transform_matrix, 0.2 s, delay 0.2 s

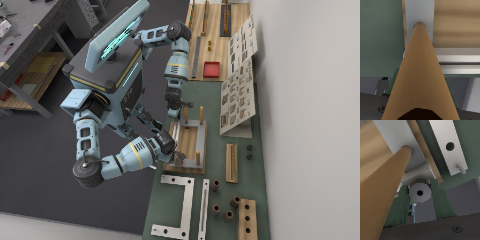R 434 -286 142, 0 0 -100, -2 -100 0, 31. L 381 -41 141, 0 0 -100, -1 -100 0, 31. Base. Camera 678 -568 1084, -25 46 -85, 94 34 -9
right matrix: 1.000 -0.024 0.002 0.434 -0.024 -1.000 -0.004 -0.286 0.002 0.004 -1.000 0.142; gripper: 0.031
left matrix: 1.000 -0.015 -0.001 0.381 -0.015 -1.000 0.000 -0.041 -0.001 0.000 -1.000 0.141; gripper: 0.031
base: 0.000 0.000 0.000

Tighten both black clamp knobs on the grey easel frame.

right matrix: 0.953 -0.304 0.001 0.434 -0.304 -0.953 -0.004 -0.286 0.002 0.003 -1.000 0.141; gripper: 0.046
left matrix: 0.955 -0.296 -0.001 0.380 -0.296 -0.955 0.001 -0.041 -0.001 -0.001 -1.000 0.141; gripper: 0.046
